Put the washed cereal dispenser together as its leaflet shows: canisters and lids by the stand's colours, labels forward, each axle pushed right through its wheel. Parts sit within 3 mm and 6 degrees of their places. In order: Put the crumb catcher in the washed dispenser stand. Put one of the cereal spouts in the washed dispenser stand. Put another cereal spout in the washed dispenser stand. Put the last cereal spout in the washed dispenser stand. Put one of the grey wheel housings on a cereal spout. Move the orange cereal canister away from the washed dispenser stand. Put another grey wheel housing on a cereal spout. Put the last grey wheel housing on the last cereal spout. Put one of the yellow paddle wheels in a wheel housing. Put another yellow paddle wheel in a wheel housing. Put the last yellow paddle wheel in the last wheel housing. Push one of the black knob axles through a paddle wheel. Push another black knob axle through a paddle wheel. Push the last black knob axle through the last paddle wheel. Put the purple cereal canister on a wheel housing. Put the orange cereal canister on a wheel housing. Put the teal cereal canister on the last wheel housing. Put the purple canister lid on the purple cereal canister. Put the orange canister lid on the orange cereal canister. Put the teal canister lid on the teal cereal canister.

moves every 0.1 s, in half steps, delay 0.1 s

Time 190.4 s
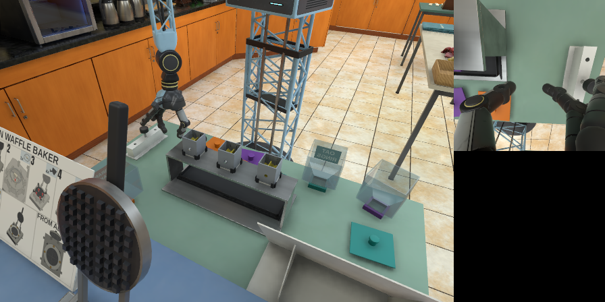C538 R443648477499600495412501548053t500461676i530624658m500537678r470623659e459465493

R411490530540500481500e535542451
R405488540542500480500e510558468
R407486546544500480500
R413486546544498480500e488584485
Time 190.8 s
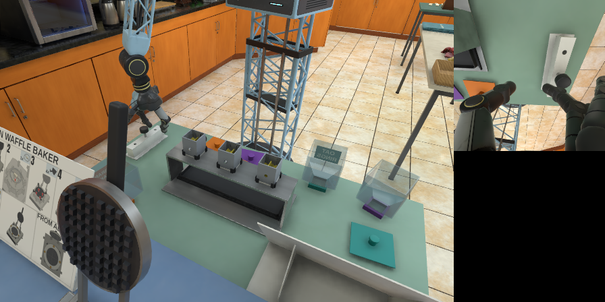C538 R428646483511598518412501548053t500461676i530624657m500537678r470623659e462472488

R428494542540498481500e478590496
R446502537535500482500
R471508522522500490500
R489510507
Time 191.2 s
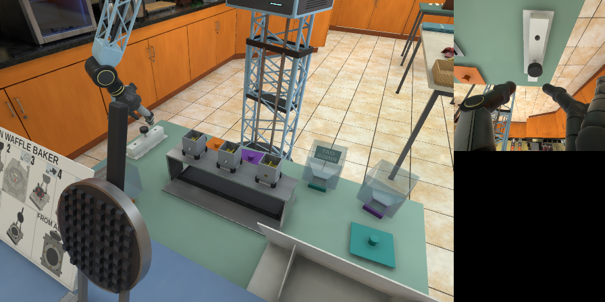C538 R413644493525586545413501549053t500461676i530624657m500537678r470623659e457491487

R500508500
R500508500
R500506500
R500506500
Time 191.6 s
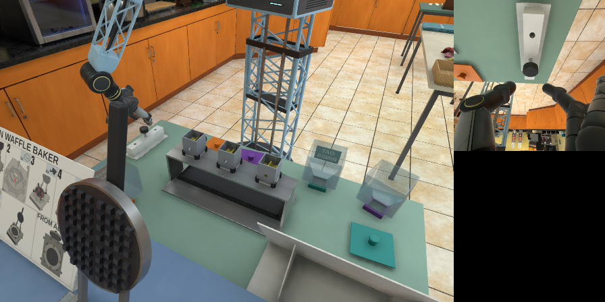C538 R412646493525585546412500548053t500461676i530624657m500537678r470623659e457493486

hold
hold
hold
hold
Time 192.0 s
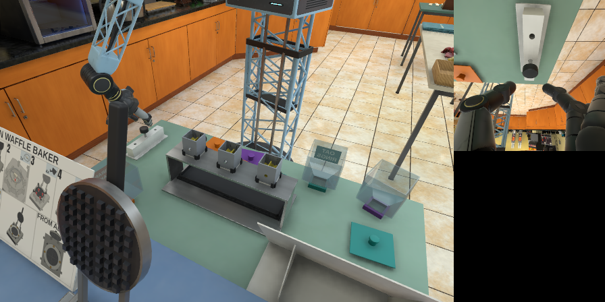C538 R412647493525585546412500548053t500461676i530624657m500537678r470623659e457494486

R500502500
hold
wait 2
R501514502
R501528502
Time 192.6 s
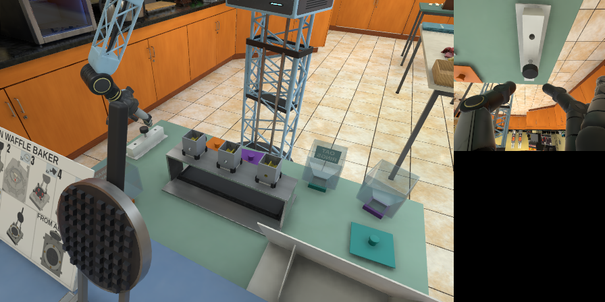C538 R412647493525585546412500548053t500461676i530624657m500537678r470623659e457495486

R501540502501498498500
R500540500t500501500m500499500r500502498
R501536502500500500500m500497500
R500528500t500508499i500496503m500488498r500499500
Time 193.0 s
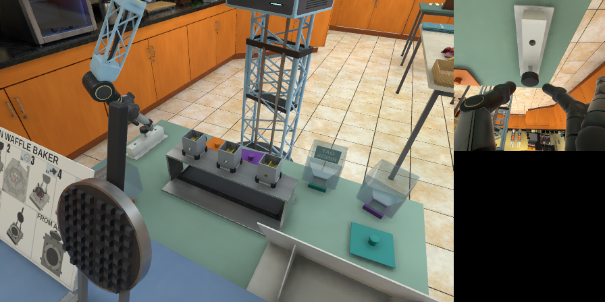C538 R412655493526584547412500547052t500461676i530624657m500537678r470622659e456503486

R500516500t500502500i500501500m500498500r500503497
Rt500506499i500499501m500493498r500502498
Rt500499501i500503498m500504501r500505496
Rr500505496
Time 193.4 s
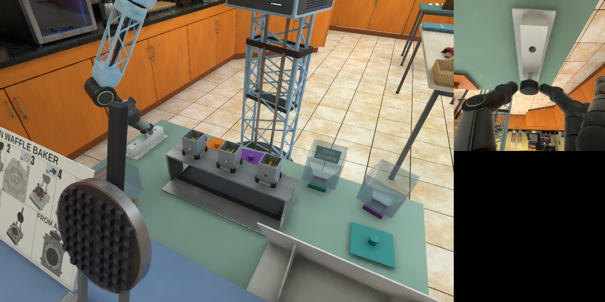C538 R412658493526584547412500548041t500466675i530623658m500530677r470620661e456505486

hold
hold
hold
Rt500502500m500499500
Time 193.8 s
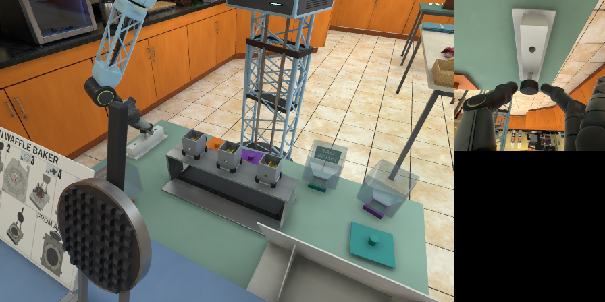C538 R412658493526585547412500548046t500464676i530625657m500533678r470624658e456505486

Rt500506500m500495500
Rt500509500m500492500
Rt500511500m500489500
Rt500503499m500497499
